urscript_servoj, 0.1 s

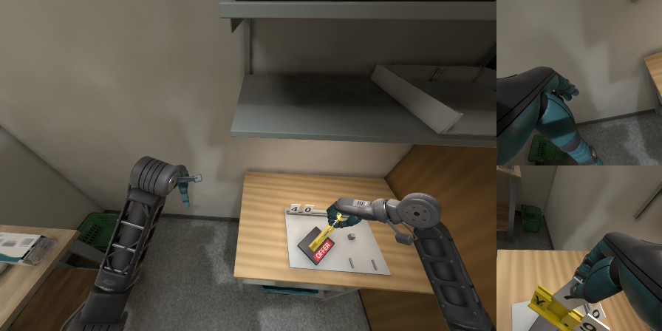R joints -13 38 32 126 76 -88 -21, 394 -373 317, -1 18 -98, 84 54 9, 0, tips 15 41 124, 20 54 125, 4 53 124, -13 51 122. L joints 49 9 -31 97 14 -101 32, 619 89 391, 0 0 -100, -100 0 0, 96, tips 15 12 123, 21 -106 124, 4 -106 125, -13 -107 122. Torso joints 514. Base. Camera 237 -22 859, 67 -19 -72, -28 -96 0
servoj([-0.2339, 0.6698, 0.5524, 2.1934, 1.3193, -1.5337, -0.3595]) # right
rq_move(255) # right
set_thumb([0.015, 0.041, 0.124]) # right
set_index([0.020, 0.054, 0.125]) # right
set_middle([0.004, 0.053, 0.124]) # right
set_ring([-0.013, 0.051, 0.122]) # right
servoj([0.8476, 0.1644, -0.5437, 1.6850, 0.2482, -1.7703, 0.5660]) # left
rq_move(0) # left
set_thumb([0.015, 0.012, 0.123]) # left
set_index([0.021, -0.106, 0.124]) # left
set_middle([0.004, -0.106, 0.125]) # left
set_ring([-0.013, -0.107, 0.122]) # left
set_torso([0.514])
set_base([0.000, 0.000, 0.0000])

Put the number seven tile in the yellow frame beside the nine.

servoj([-0.2339, 0.6676, 0.5420, 2.1865, 1.3121, -1.5248, -0.3652]) # right
set_thumb([0.014, 0.057, 0.118]) # right
set_index([0.020, 0.044, 0.121]) # right
set_middle([0.004, 0.051, 0.123]) # right
set_ring([-0.013, 0.050, 0.122]) # right
